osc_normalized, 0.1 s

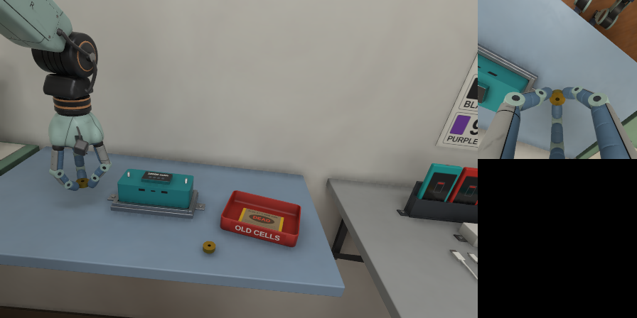R 475 -73 933, 0 0 -100, 0 100 0, 20, tips 0 -18 146, 15 9 146, -16 8 146. Camera -53 -348 1275, 90 -7 -44, -2 -99 12

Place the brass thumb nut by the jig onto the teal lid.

[0.061, -0.065, 0.024, 0.000, -0.003, 0.260, 0.94, 0.000, 0.000, 0.000, 0.000, 0.000, 0.000, -0.002, 0.007, 0.001]
